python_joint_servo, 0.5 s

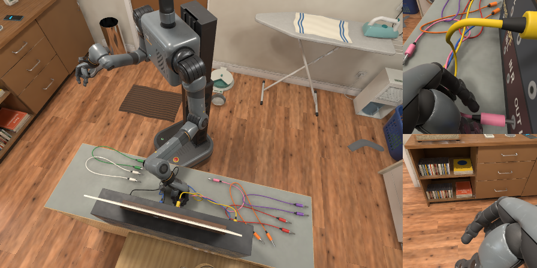R joints -6 21 -19 135 -14 -96 104, 484 -254 170, 46 30 -83, 32 -93 -16, 11, tips 17 27 124, 25 65 125, 6 44 75, -13 40 67. L joints -5 11 19 100 -25 -99 147, 359 578 38, 40 41 -82, 89 -38 24, 5, tips 16 -31 124, 25 -62 125, 6 -43 71, -13 -40 63. Torso joints 714. Base. Camera 456 823 1076, -32 -41 -85, -83 56 5
right.servo_j([-0.107, 0.364, -0.339, 2.348, -0.253, -1.674, 1.817])
right.gripper.move(0.011)
right.move_thumb(0.017, 0.027, 0.124)
right.move_index(0.025, 0.065, 0.125)
right.move_middle(0.006, 0.044, 0.075)
right.move_ring(-0.013, 0.040, 0.067)
left.servo_j([-0.093, 0.196, 0.330, 1.747, -0.432, -1.729, 2.571])
left.gripper.move(0.005)
left.move_thumb(0.016, -0.031, 0.124)
left.move_index(0.025, -0.062, 0.125)
left.move_middle(0.006, -0.043, 0.071)
left.move_ring(-0.013, -0.040, 0.063)
torso.move(0.714)
base.move(0.000, 0.000, 0.000)

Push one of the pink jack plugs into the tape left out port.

right.servo_j([-0.108, 0.364, -0.339, 2.348, -0.253, -1.673, 1.817])
right.move_thumb(0.017, 0.026, 0.124)
right.move_middle(0.006, 0.044, 0.074)
left.servo_j([-0.094, 0.196, 0.330, 1.747, -0.432, -1.727, 2.571])
left.gripper.move(0.000)
left.move_thumb(0.017, -0.040, 0.124)
left.move_index(0.024, -0.053, 0.125)
left.move_middle(0.006, -0.044, 0.075)
left.move_ring(-0.013, -0.040, 0.067)
